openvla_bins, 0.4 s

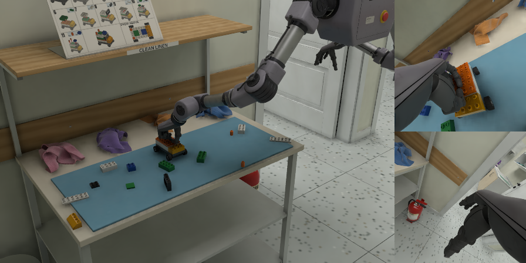R 657 -336 2225, 2 90 44, -60 -34 72, 96, tips 15 -12 123, 26 105 124, 5 106 125, -16 106 122, -40 102 103. L -110 47 1857, 1 90 45, 76 28 -59, 0, tips 16 -38 106, 22 -55 107, 5 -44 74, -11 -40 66, -27 -38 60. Base. Camera 935, -1 -90 -44

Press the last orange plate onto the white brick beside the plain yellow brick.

128 128 128 128 128 128 255 128 128 128 128 128 128 128 128 128 128 128 128 128 128 128 131 134 129 128 128 126 0 129 122 126 128 133 125 128 128 126 128 128 125 128 128 126 128 128 128
